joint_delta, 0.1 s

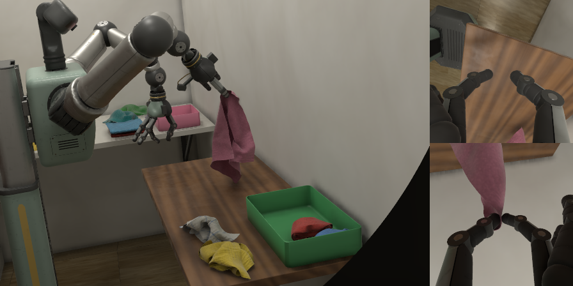R joints 135 42 -102 126 -69 0 88, 546 -108 325, 62 21 -76, -6 97 22, 0, tips 0 -10 144, 23 86 141, 0 8 145, -23 90 139. L joints 129 50 -124 133 -71 16 -2, 401 238 117, -1 0 -100, 99 17 -1, 25, tips 0 22 145, 23 -102 129, 0 -20 146, -23 -100 131. Torso joints 649. Base. Camera -3 -1859 686, 27 92 -27, 95 -30 -9

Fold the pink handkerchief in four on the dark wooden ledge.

R502499507503502501506501t500503499i500500499m500497499r500503498 L500500500500500500500499t500500500i500500500m500499500r500497497 B500500500
